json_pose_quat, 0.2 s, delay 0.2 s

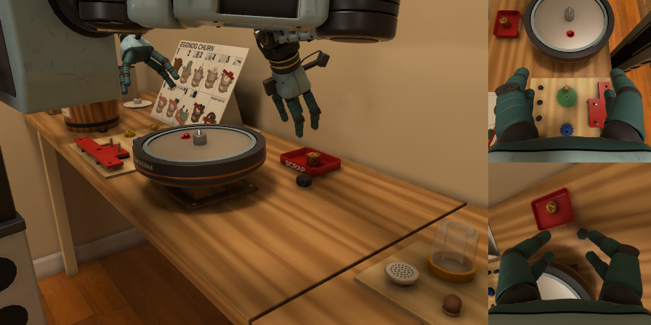R 499 -148 955, 41 8 -91, -34 -91 -24, 52, tips 19 -34 131, 19 34 131, -19 34 131, -19 -34 132. L 370 241 1007, -8 -66 -74, -99 12 0, 112, tips 19 66 131, 19 -66 131, -19 -66 131, -19 66 131. Base. Camera -185 -729 1202, 62 69 -36, 74 -67 -2
{"right": {"position": [0.499, -0.148, 0.955], "rotation": [0.084, -0.957, 0.194, -0.199], "gripper": 0.052, "thumb": [0.019, -0.034, 0.131], "index": [0.019, 0.034, 0.131], "middle": [-0.019, 0.034, 0.131], "ring": [-0.019, -0.034, 0.132]}, "left": {"position": [0.370, 0.241, 1.007], "rotation": [0.267, 0.620, -0.699, 0.238], "gripper": 0.112, "thumb": [0.019, 0.066, 0.131], "index": [0.019, -0.066, 0.131], "middle": [-0.019, -0.066, 0.131], "ring": [-0.019, 0.066, 0.131]}, "base": [0.000, 0.000, 0.000]}

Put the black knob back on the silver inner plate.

{"right": {"position": [0.510, -0.159, 0.882], "rotation": [0.039, -0.983, 0.046, -0.173], "thumb": [0.018, -0.035, 0.131], "middle": [-0.019, 0.035, 0.131]}, "left": {"position": [0.370, 0.242, 1.007], "middle": [-0.019, -0.065, 0.131]}}
